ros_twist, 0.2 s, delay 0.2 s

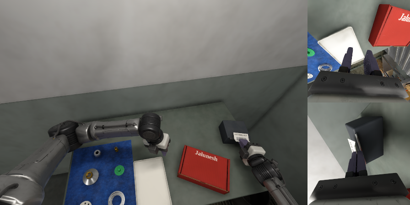R 746 -111 92, 76 54 -36, -36 -12 -93, 0. L 443 179 158, 8 -25 -97, 28 -92 26, 30. Base. Camera 221 47 768, 52 40 -76, 61 -79 0

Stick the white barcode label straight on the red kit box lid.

right_twist: {linear: {x: -0.120, y: 0.062, z: 0.046}, angular: {x: -0.38, y: 0.47, z: -0.09}}
right_gripper: {position: 0.000}
left_twist: {linear: {x: 0.000, y: 0.000, z: 0.000}, angular: {x: 0.00, y: 0.00, z: 0.00}}
left_gripper: {position: 0.030}
cmd_vel: {linear: {x: 0.000, y: 0.000}, angular: {z: 0.00}}
